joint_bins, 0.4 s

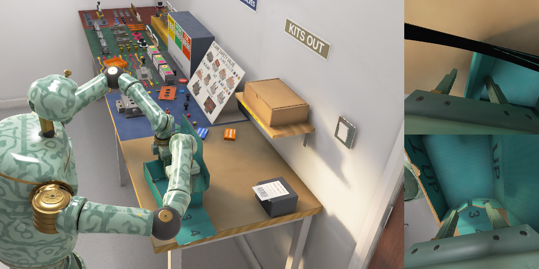R joints 97 27 -72 96 134 -134 24, 529 -109 929, 1 0 -100, 100 6 1, 63. L joints 126 24 -118 99 131 -82 94, 518 106 887, 1 0 -100, 5 -100 0, 65. Torso joints 212. Base. Camera 189 -1134 1907, 30 77 -56, 94 -34 4

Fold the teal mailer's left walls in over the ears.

128 128 128 128 128 128 128 148 128 128 128 128 128 128 128 59 128 128 128 128
